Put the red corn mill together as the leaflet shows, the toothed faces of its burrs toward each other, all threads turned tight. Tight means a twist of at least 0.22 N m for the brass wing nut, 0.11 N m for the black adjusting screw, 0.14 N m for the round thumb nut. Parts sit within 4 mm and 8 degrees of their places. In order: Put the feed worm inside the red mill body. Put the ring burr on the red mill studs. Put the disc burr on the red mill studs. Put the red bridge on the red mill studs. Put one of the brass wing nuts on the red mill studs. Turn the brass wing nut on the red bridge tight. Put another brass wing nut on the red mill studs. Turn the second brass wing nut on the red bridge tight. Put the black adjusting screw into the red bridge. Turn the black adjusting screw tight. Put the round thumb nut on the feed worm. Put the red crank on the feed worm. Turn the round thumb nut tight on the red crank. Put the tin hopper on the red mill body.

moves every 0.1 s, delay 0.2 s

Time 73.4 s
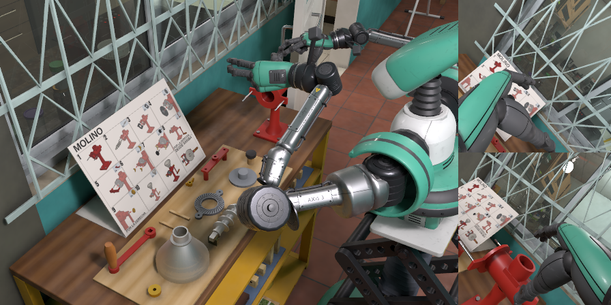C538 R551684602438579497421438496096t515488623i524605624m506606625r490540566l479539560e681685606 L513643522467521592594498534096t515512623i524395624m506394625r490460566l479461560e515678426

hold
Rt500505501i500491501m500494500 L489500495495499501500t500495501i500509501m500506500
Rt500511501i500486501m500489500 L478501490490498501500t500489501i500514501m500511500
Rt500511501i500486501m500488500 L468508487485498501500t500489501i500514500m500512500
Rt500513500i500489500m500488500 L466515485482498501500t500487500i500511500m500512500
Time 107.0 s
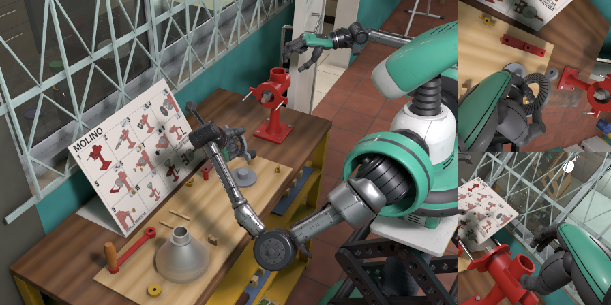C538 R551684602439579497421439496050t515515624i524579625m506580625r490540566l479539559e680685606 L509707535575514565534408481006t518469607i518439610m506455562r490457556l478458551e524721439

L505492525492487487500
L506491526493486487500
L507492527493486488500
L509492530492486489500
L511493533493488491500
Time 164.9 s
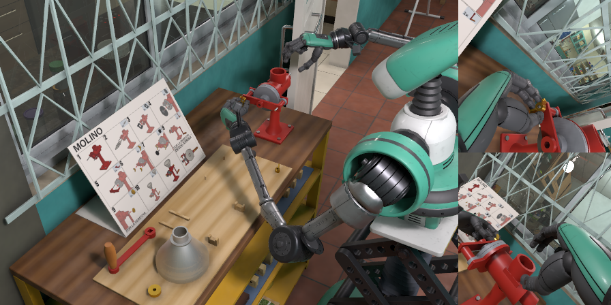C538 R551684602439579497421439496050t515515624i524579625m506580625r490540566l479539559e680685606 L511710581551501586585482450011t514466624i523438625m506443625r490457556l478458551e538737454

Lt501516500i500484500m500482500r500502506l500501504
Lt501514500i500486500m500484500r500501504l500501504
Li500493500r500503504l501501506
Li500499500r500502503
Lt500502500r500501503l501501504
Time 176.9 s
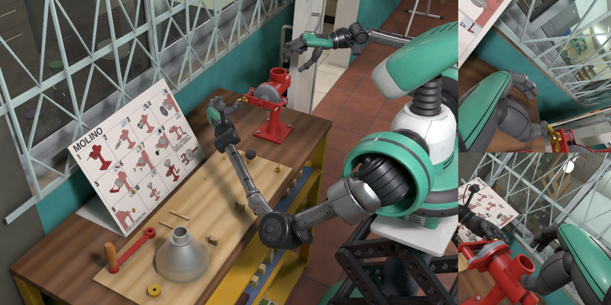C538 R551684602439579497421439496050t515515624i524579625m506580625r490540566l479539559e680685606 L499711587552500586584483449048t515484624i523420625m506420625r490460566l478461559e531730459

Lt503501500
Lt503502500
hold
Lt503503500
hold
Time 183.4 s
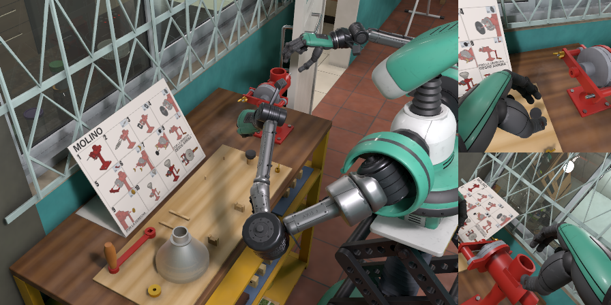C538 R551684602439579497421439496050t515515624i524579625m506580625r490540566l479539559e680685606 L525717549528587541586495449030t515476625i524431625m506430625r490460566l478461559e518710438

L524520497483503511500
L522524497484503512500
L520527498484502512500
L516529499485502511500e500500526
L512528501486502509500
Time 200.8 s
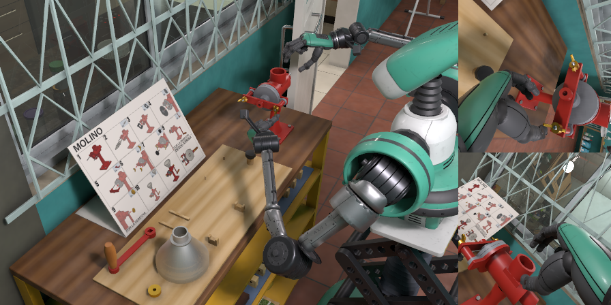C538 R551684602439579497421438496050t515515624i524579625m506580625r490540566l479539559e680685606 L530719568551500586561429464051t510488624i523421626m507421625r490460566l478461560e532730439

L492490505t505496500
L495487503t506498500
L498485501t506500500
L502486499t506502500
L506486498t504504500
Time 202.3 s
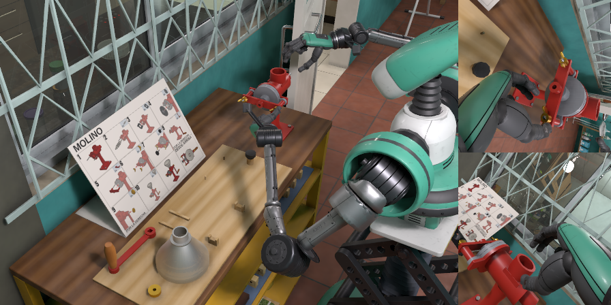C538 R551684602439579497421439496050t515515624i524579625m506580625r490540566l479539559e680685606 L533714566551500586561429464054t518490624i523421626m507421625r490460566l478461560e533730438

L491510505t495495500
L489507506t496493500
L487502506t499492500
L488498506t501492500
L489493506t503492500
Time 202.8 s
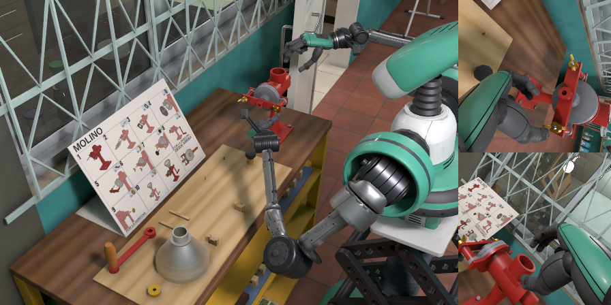C538 R551684602439579497421438496050t515515624i524579625m506580625r490540566l479539559e680685606 L530719569551500586561429464054t510491624i523421626m507421625r490460566l478461560e533731439

L491490505t505492500e492493507
L494487503t506494500
L497486501t506496500
L502486499t506500500
L506487498t505503500
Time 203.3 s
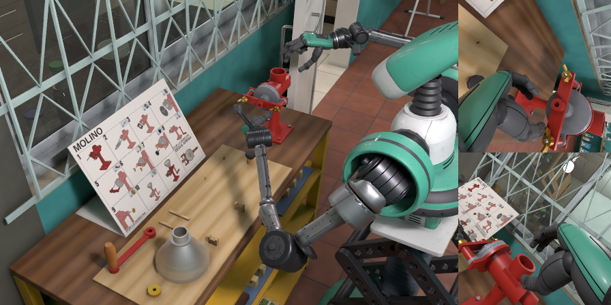C538 R551684602439579497421439496050t515515624i524579625m506580625r490540566l479539559e680685606 L526715570551501586561429465043t513480624i523421626m507421625r490460566l478461560e530729442

L510489496t504505500
L512492495t503507500
L513497494t501508501
L512501494t499509501
L511506494t497508501
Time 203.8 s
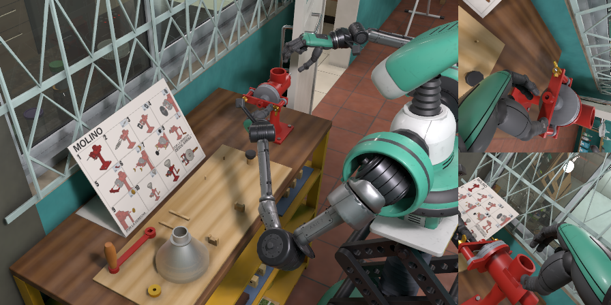C538 R551684602439579497421439496050t515515624i524579625m506580625r490540566l479539559e680685606 L530711568551501586561429465045t519481624i523421626m507421625r490460566l478461560e530728441

L509509495t496507500
L506512497t495505500
L503514499t494503500
L499514501
L495512502t494498500
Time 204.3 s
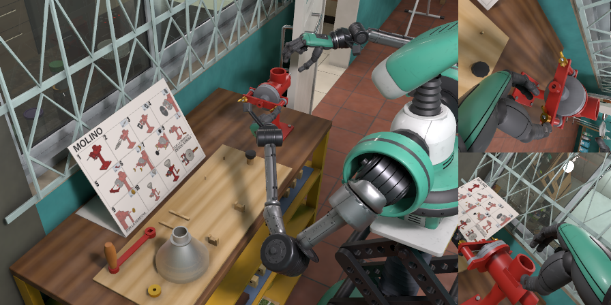C538 R551684602439579497421438496050t515515624i524579625m506580625r490540566l479539559e680685606 L533715566551500586561429464055t518491625i523421626m507421625r490460566l478461560e532730438

L491509504t495495500
L490506505t496493499
L492503504t497491499
Lt499490499
L497501501t501489500
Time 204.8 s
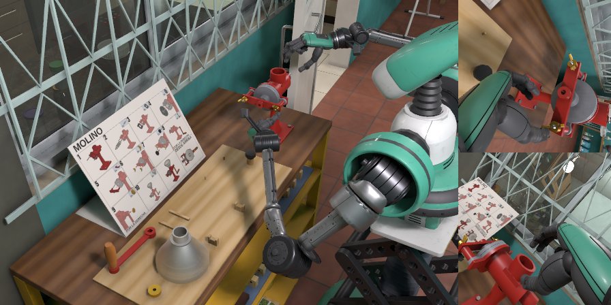C538 R551684602439579497421438496050t515515624i524579625m506580625r490540566l479539559e680685606 L531718568551500586561429464057t512493624i523421626m507421625r490460566l478461560e532731439

Lt503489500
Lt504489500
Lt505489500
Lt506489500
hold
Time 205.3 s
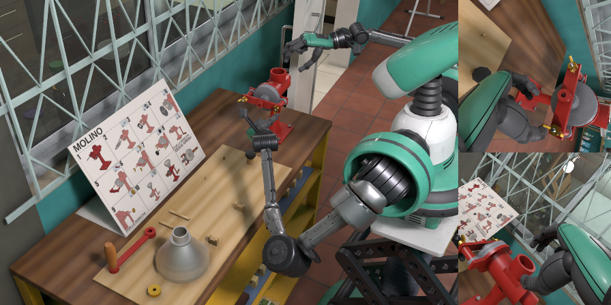C538 R551684602439579497421438496050t515515624i524579625m506580625r490540566l479539559e680685606 L530719568551500586561429464051t511488624i523421626m507421625r490460566l478461560e532731439

Lt506490499
Lt506491499
hold
Lt506492499
hold
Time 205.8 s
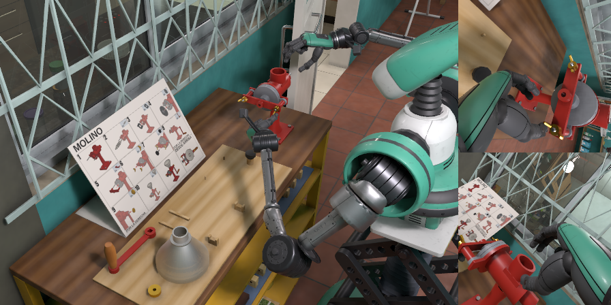C538 R552684602438579497421438496050t515515624i524579625m506580625r490540566l479539559e680685606 L531719568551500586561429464048t513484624i523421626m507421625r490460566l478461560e532731439

L496500501t506493500
L495500501t506494500
L494500502
hold
hold
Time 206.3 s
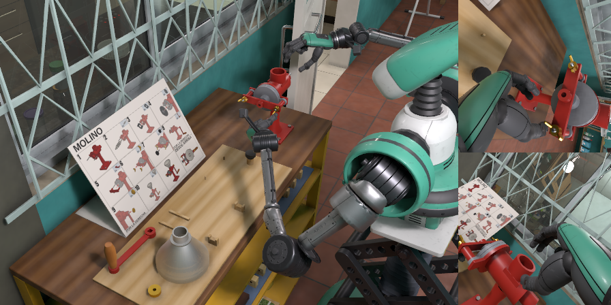C538 R552684602438579497421438496050t515515624i524579625m506580625r490540566l479539559e680685606 L530719568551501586561429464049t514485624i523421626m507421625r490460566l478461560e532731439

hold
L495498501t507493500
L494498502
hold
Lt508493499
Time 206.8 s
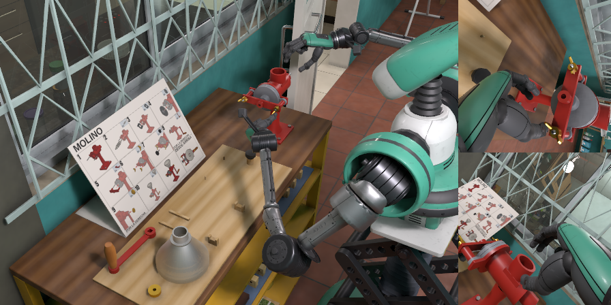C538 R552684602438579497421438496050t515515624i524579625m506580625r490540566l479539559e680685606 L529719569551501586561429464049t514486625i523421626m507421625r490460566l478461560e532730439

L496498501
hold
L496498499t509496499i500497500m500497500
L494500489
L491501478500500501500t509497500
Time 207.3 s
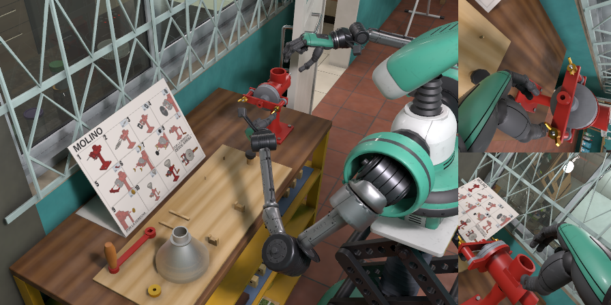C538 R552684602438579497421438496050t515515624i524579625m506580625r490540566l479539559e680685606 L529719569551501586561429464050t514485624i523421626m507421625r490460566l478461560e532730439

L490502473500504506500t508498500
L492503476499507512500t500502501
L493505482499509516500t494505501
L493507487498509518500t493505500
L493508490497508518500t495503500
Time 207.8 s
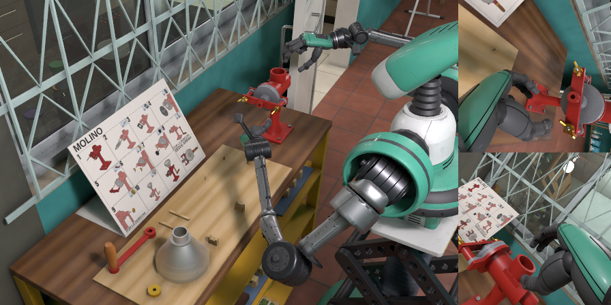C538 R551684602439579497421438496050t515515624i524579625m506580625r490540566l479539559e680685606 L526721558557509582567438460052t520485625i523418626m507418625r490460566l478461560e531725428

L494507492495508518500
L495507494494508518500
L495506495493507518500
L496506496492506517500
L497505498491506517500
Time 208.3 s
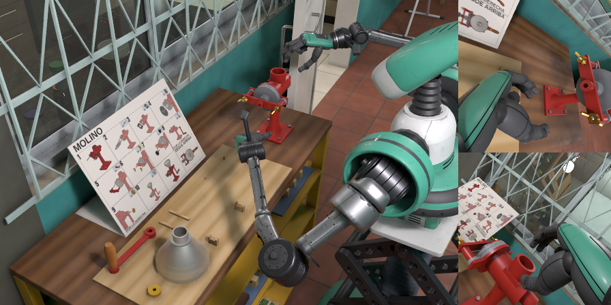C538 R551684602439579497421439496050t515515624i524579625m506580625r490540566l479539559e680685606 L522726553561537570579460453055t515488625i523418626m507418625r490460566l478461560e528720426

L497505499490506517500
L496505499490506517500
L497505499490507516500e491490509
L498504500490507516500
L497504500489506516500
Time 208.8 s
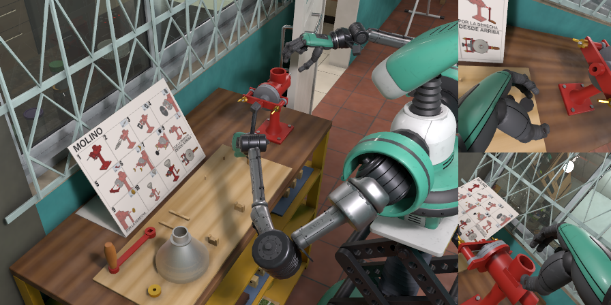C538 R551684602439579497421439496050t515515624i524579625m506580625r490540566l479539559e680685606 L520730552553564555582476449055t515488625i523418626m507418625r490460566l478461560e524716430

L497504501489506516500
L496503502488506516500
L497503503488507516500
L497501504488507515500
L497499505489507515500
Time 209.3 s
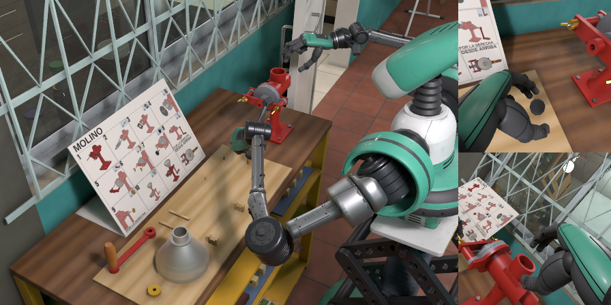C538 R551684602439579497421439496050t515515624i524579625m506580625r490540566l479539559e680685606 L518733552537586535581488443055t515488625i523418626m507418625r490460566l478461560e520713437

L498496506489507515500
L499495506488507515500
L501493506488507515500
L501492506488507515500
L502493506489506513500
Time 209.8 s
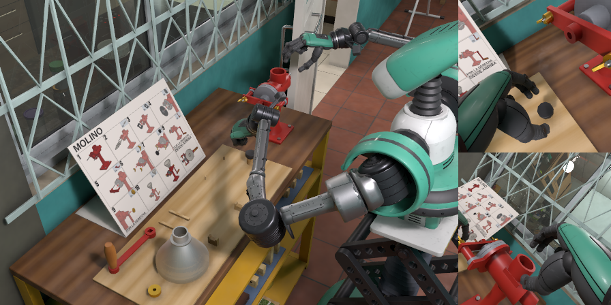C538 R551684602439579497421439496050t515515624i524579625m506580625r490540566l479539559e680685606 L516731554515598513575497434055t515488625i523418626m507418625r490460566l478461560e517709449

L502495506490506511500
L501500506493504508500
L501505505496503505500
L501505503
hold
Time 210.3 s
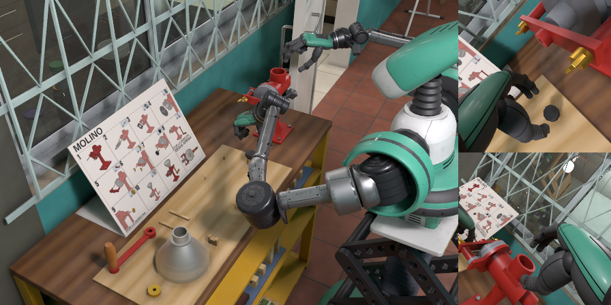C538 R551684602439579497421439496050t515515624i524579625m506580625r490540566l479539559e680685606 L516731556501600500571499429055t515488625i523418626m507418625r490460566l478461560e516705458

hold
hold
L500509500
L499518500500500501500e501504496
L499523499e501505495
L500520500
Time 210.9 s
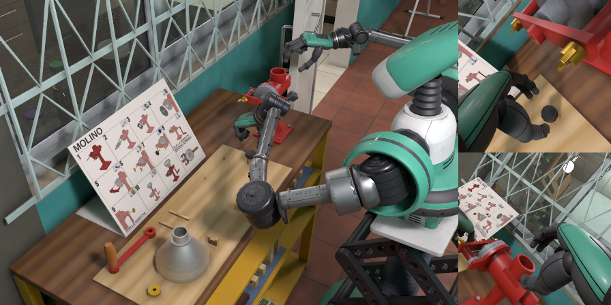C538 R551684602439579497421438496050t515515624i524579625m506580625r490540566l479539559e680685606 L516735557500600499570500429055t515488625i523418626m507418625r490460566l478461560e516707458

L500516500
L500512500
L500509499
L500508499
L500505500
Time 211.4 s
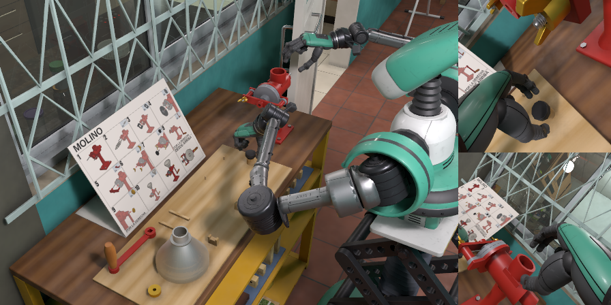C538 R551684602439579497421438496050t515515624i524579625m506580625r490540566l479539559e680685606 L516743557500600499570500429055t515488625i523418626m507418625r490460566l478461560e517709456

hold
L501500500
hold
hold
hold
hold
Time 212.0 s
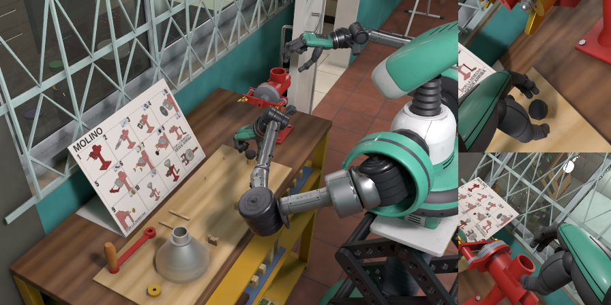C538 R551684602439579497421439496050t515515624i524579625m506580625r490540566l479539559e680685606 L516744557500600500570500429055t515488625i523418626m507418625r490460566l478461560e517710456

L500499499
hold
L500499500
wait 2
Lt500495500i500505500m500505500
hold
Lt500495500i500505500m500505500
Lt500496500i500505500m500505500
Lt500496500i500505500m500505500
Lt500496500i500505500m500505500
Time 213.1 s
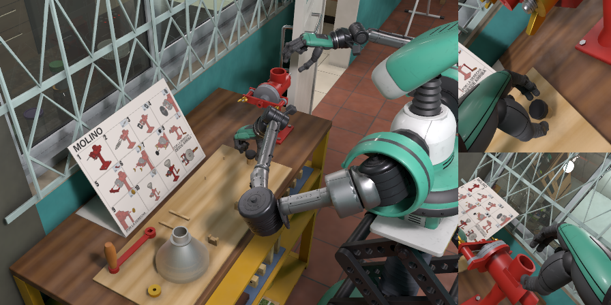C538 R551684602439579497421439496050t515515624i524579625m506580625r490540566l479539559e680685606 L516744557500600500570500429045t515483625i523423626m507423625r490460566l478461560e517710456

Lt500496500i500506500m500505500
Lt500496500i500506500m500505500
Lt499495500i500506500m500505500
Lt499500500i500501500m500505500
Lm500502500
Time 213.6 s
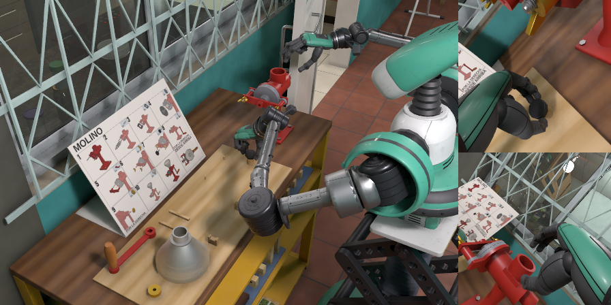C538 R551684602439579497421438496050t515515624i524579625m506580625r490540566l479539559e680685606 L516744557500600500570500429031t515478625i524432626m507432625r490460566l478461560e517710456

Lt501491498i500505499m500503499r500500499l500500499
Lt502482496i499509498m499505498r500500497l500500497
Lt502486497i499507498m499504498l501500497
Lt502486497i499507498m499505498r500500497
Lt502485497i499508498m500506498r500500497l501499498
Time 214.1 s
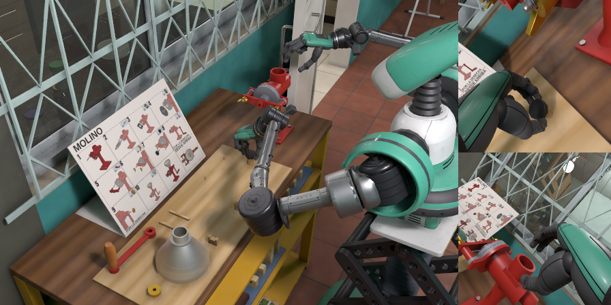C538 R551684602439579497421439496050t515515624i524579625m506580625r490540566l479539559e680685606 L516744557500600500570500429029t515477624i524433626m506433625r490460564l478461558e517710456

Ll501500498
Lt501484497r500500497l500500498
Li499509498r500500497l500500498
L500498500t502484496m500507497l500500498
L500494500r500499497l500499498
L500489500t502483495i498510497l500499498
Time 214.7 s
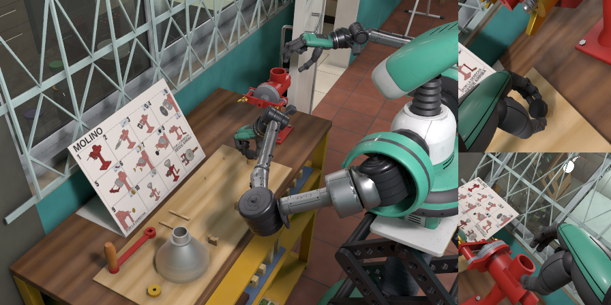C538 R551684602439579497421439496050t515515624i524579625m506580625r490540566l479539559e680685606 L516743557500600499570500429028t515477625i524433626m506433625r491460559l479460553e517710456

L500485499
L500480499t502482495r499499499l500499499
L500475499l500499499
L499475500501498497500t502481495i499510497r499498499
L498480499503494492500m500507497
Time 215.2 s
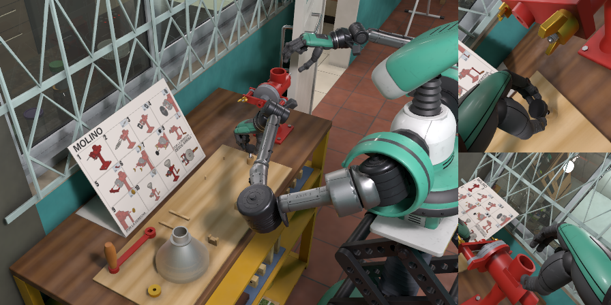C538 R551684602439579497421438496050t515515624i524579625m506580625r490540566l479539559e680685606 L516734556500600500570500429028t515477624i524433625m506434625r490459556l478458551e516707457

L497485499504491487500i499511497m500508497
L496487498505490485500t502480495
L495487498506490484500e499499495
L495488496506489484500
L495488496506489484500
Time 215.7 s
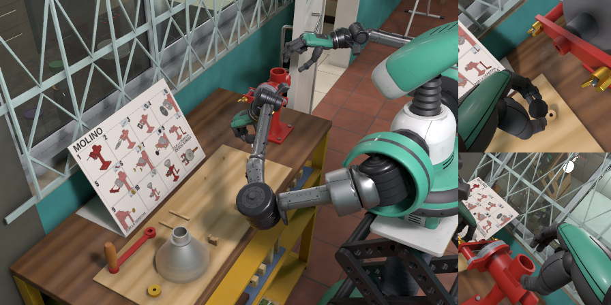C538 R551684602439579497421439496050t515515624i524579625m506580625r490540566l479539559e680685606 L515727556522597509579487440028t515477624i524433625m507434625r490457556l478458551e516706456

L495489496505489483500
L494491496505489483500
L494491496505490483500
L494492495505490483500
L494492495504489483500
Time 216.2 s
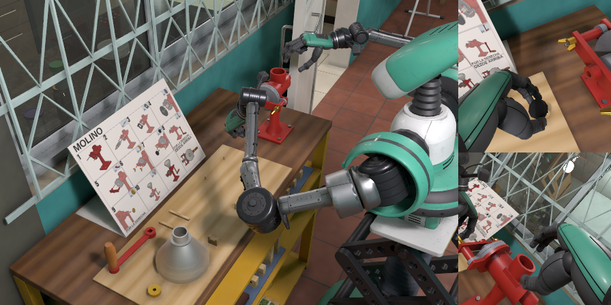C538 R551684602439579497421438496050t515515624i524579625m506580625r490540566l479539559e680685606 L514722555544587522583470453028t515477624i524433625m507434625r490457556l478458551e516707454

L494493495504489483500
L494494495504489483500
L494494494503489483500
L494493494503489483500
L495493495503489484500
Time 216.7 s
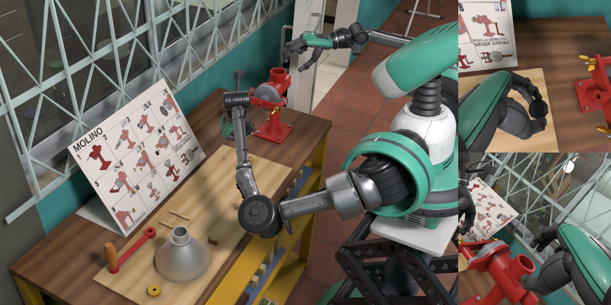C538 R551684602439579497421438496050t515515624i524579625m506580625r490540566l479539559e680685606 L511717553563567539577446467028t515477624i524433625m507434625r490457556l478458551e517710451

L496493496503489484500
L497493498503489483500
L498493499503489483500
L500493501502489483500
L502493503502489483500
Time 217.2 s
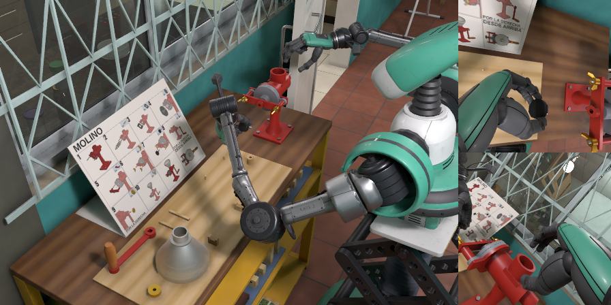C538 R551684602439579497421439496050t515515624i524579625m506580625r490540566l479539559e680685606 L510713552570544556564426479028t515477624i524433625m507434625r490457556l478458551e518713448

L504495504502489483500
L504497505502488484500e504506497
L505497506502488484500
L506498507502488483500
L507499508502488483500
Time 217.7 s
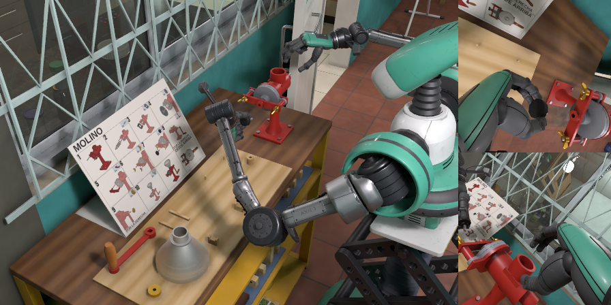C538 R551684602439579497421438496050t515515624i524579625m506580625r490540566l479539559e680685606 L511710555568525570546412487028t515477624i524433625m507434625r490457556l478458551e520716448

L508500509501488484500
L508500509501489485500
L507500508501490487500
L506500507501492490500t503480495i498512497
L506500507501494493500
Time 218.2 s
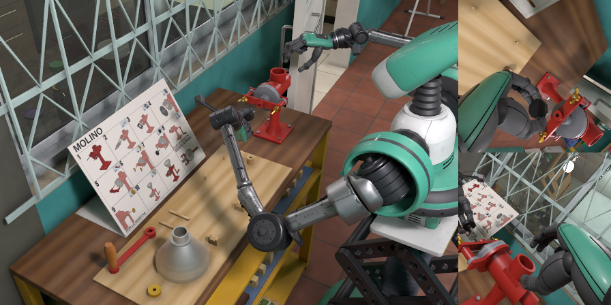C538 R551684602439579497421439496050t515515624i524579625m506580625r490540566l479539559e680685606 L515709560555505583521402492028t515477624i524433625m507434625r490457556l478458551e523721448

L506500508501496495500
L507500510
L506500509
hold
hold
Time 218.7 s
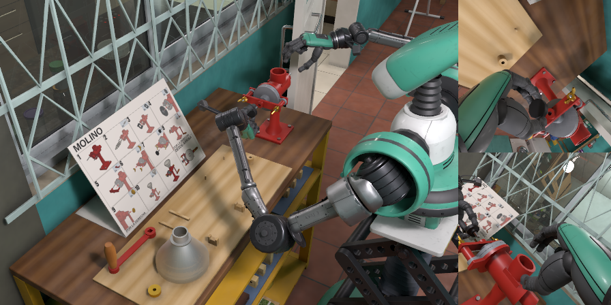C538 R551684602439579497421439496050t515515624i524579625m506580625r490540566l479539559e680685606 L518709564551501586515401492028t515477624i524433626m507434625r490457556l478458551e525723450

hold
L501499500498498501500
L502499501497496502500
L503499503496495503500
L503500503497496502500
L503499504
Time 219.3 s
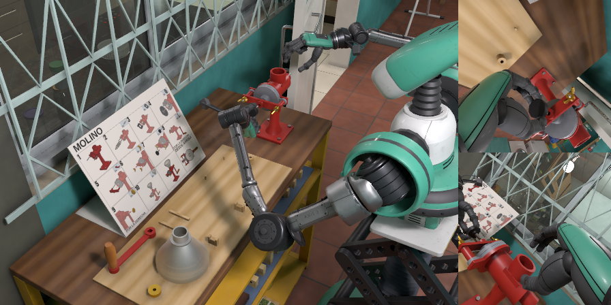C538 R551684602439579497421439496050t515515624i524579625m506580625r490540566l479539559e680685606 L518709565548505588517402496028t515477624i524433626m507434625r490457556l478458551e524722451

L503500504
L503500505
L503500504
hold
hold
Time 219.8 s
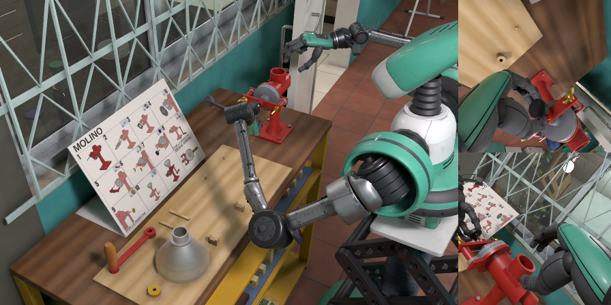C538 R551684602439579497421439496050t515515624i524579625m506580625r490540566l479539559e680685606 L519709567545507589519402498028t515477624i524433626m507434625r490457556l478458551e524722452

hold
L500499499
L498499496
L497500494
L496500493
hold
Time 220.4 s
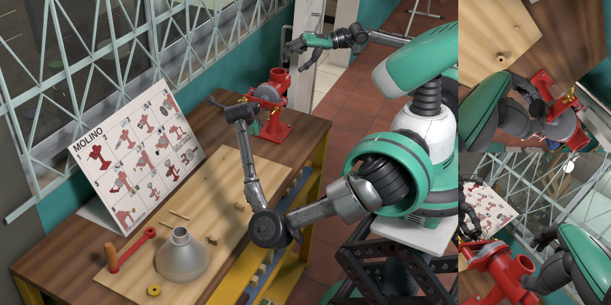C538 R551684602439579497421438496050t515515624i524579625m506580625r490540566l479539559e680685606 L519709566545507589519402498028t516477624i524433626m507434625r490457556l478458551e524722451

hold
hold
hold
L501500500502501499500
L501500501504501498500
L501500502503501498500
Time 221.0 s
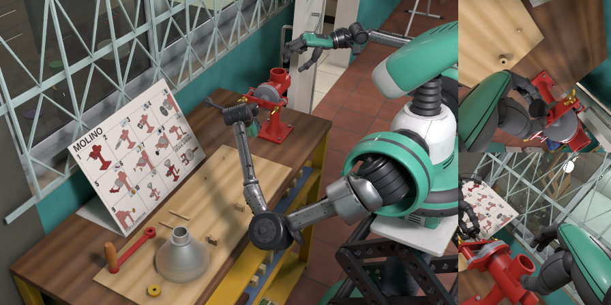C538 R551684602439579497421438496050t515515624i524579625m506580625r490540566l479539559e680685606 L518709565546506589518402497028t516477624i524433626m507434625r490457556l478458551e524722450

L502500503502501499500
L503500504
L503500504
L502499504
L502500504
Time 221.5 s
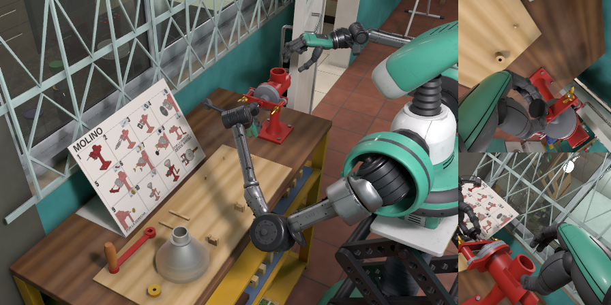C538 R551684602439579497421439496050t515515624i524579625m506580625r490540566l479539559e680685606 L519709566547502588516402494028t516477624i524433626m507434625r490457556l478458551e525723451

Lt503480495i497513496m500507498
hold
hold
hold
L502499503
